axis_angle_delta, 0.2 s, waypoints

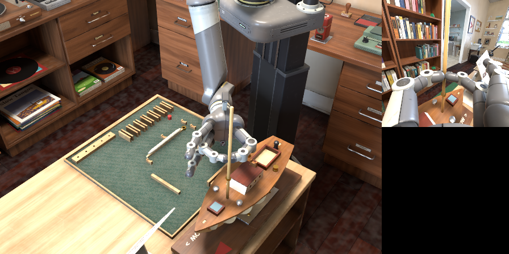R 496 562 1100, 42 91 0, 91 -42 0, 0, tips 0 -14 158, 30 95 176, 0 9 160, -30 95 177. Base. Camera 888 1158 1806, -34 -69 -64, -89 46 -2

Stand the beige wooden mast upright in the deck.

position: 0.0 0.0 -1.3; rotation: -0.36 0.36 -0.86 0.6; gripper: 0.0; thumb: 0.0 0.5 -0.3; index: 0.0 0.0 0.0; middle: 0.0 -0.8 -0.4; ring: 0.0 0.0 0.0
base: 0.1 0.0 0.0
